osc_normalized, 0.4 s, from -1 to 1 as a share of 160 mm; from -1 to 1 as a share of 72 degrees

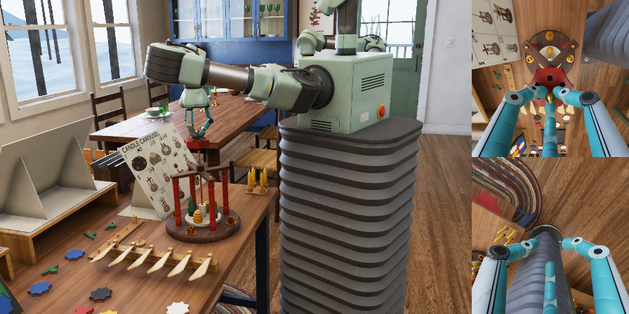R 389 -351 356, 0 0 -100, -90 -43 0, 44, tips 0 -30 146, 26 15 147, -26 15 147. L 386 291 334, -1 0 -100, -60 -80 1, 10, tips 0 13 146, 12 -7 146, -10 -6 146. Base. Camera -618 1187 672, 65 -70 -30, -74 -67 -3

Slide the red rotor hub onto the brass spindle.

[-0.003, 0.000, 0.001, 0.000, 0.000, 0.000, 0.38, 0.000, 0.000, 0.000, 0.000, 0.000, 0.000, 0.000, 0.000, 0.000, 0.004, -0.014, -0.001, -0.005, 0.000, -0.001, 1.00, 0.000, 0.000, 0.000, 0.000, 0.000, 0.000, 0.000, 0.000, 0.000, 0.000, 0.000, 0.000]
